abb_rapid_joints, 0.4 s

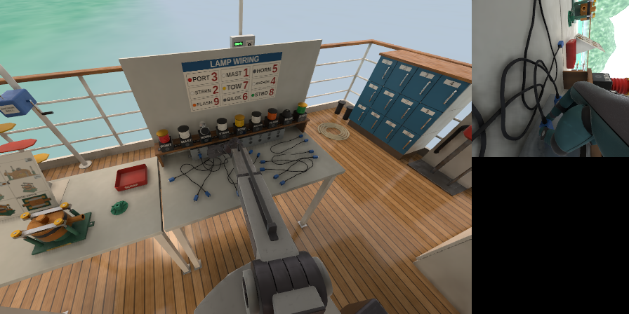R joints 16 77 202 57 -57 -143, 824 -85 44, 70 -5 -71, 7 100 0, 0, tips 16 36 122, 16 60 122, 7 33 70, -7 28 64, -17 31 56. Torso joints 674. Base. Camera 27 135 836, 64 -31 -71, -44 -90 0
MoveAbsJ [16.4,76.7,202.4,57.3,-57.5,-142.7], vmax, fine, tool0;
g_MoveTo 0.0;
Set_thumb [16.0,36.4,121.9];
Set_index [16.0,60.4,121.9];
Set_middle [7.0,32.8,70.2];
Set_ring [-7.5,28.5,63.8];
Set_little [-16.8,31.2,56.4];
Set_torso [673.5];
Set_base [0.0,0.0,0.0];

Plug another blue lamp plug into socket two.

MoveAbsJ [16.5,76.7,208.2,57.3,-57.5,-142.7], vmax, fine, tool0;
Set_thumb [22.5,75.4,97.9];
Set_index [24.0,23.3,102.9];
Set_middle [7.0,32.9,70.1];
Set_ring [-7.7,28.4,62.2];
Set_little [-16.6,30.8,57.8];
